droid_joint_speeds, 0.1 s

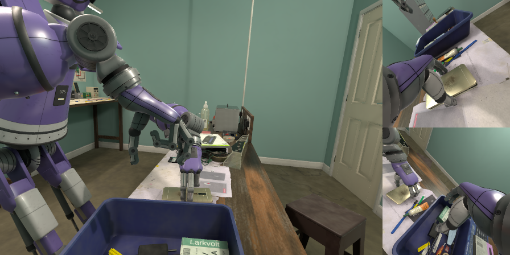R joints 47 62 -23 118 58 -68 17, 480 -265 192, 0 0 -100, 94 34 0, 72, tips 15 3 125, 24 91 126, 7 90 125, -10 40 66. L joints 62 10 -52 69 61 -59 -42, 505 -70 16, 1 -4 -100, -23 97 -4, 79, tips 15 -2 124, 24 -95 126, 7 -95 125, -10 -44 56. Torso joints 454. Base. Camera 598 -627 329, -15 97 -20, 99 16 5

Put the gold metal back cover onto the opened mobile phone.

[0.00, 0.00, 0.00, 0.00, 0.00, 0.00, 0.00, 0.25, 0.000, 0.000, 0.000, 0.000, 0.000, 0.000, 0.000, 0.000, 0.000, 0.000, 0.000, 0.000, 0.00, 0.00, 0.00, 0.00, 0.00, 0.00, 0.00, 0.13, 0.000, 0.000, 0.000, 0.000, 0.000, 0.000, 0.000, 0.000, 0.000, 0.000, 0.000, 0.000, 0.000, 0.000, 0.000, 0.00]
